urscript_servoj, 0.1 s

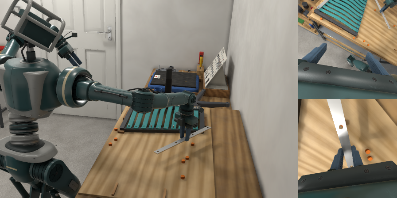R joints 78 96 -92 79 -87 77 7, 309 -648 881, 0 -1 -100, -41 -91 1, 23. L joints 110 29 -71 125 -81 72 -136, 323 -37 1160, 26 -54 -80, -86 -51 7, 110. Torso joints 378. Base. Camera -1011 -1003 1641, 85 36 -38, 40 -92 3
servoj([1.3657, 1.6789, -1.6018, 1.3798, -1.5106, 1.3453, 0.1214]) # right
rq_move(201) # right
servoj([1.9127, 0.5145, -1.2422, 2.1777, -1.4200, 1.2653, -2.3671]) # left
rq_move(0) # left
set_torso([0.378])
set_base([0.000, 0.000, 0.0000])

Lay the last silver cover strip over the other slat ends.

servoj([1.3583, 1.6343, -1.5763, 1.4579, -1.5311, 1.3563, 0.4154]) # right
rq_move(255) # right
servoj([1.9125, 0.5153, -1.2418, 2.1785, -1.4200, 1.2651, -2.3669]) # left
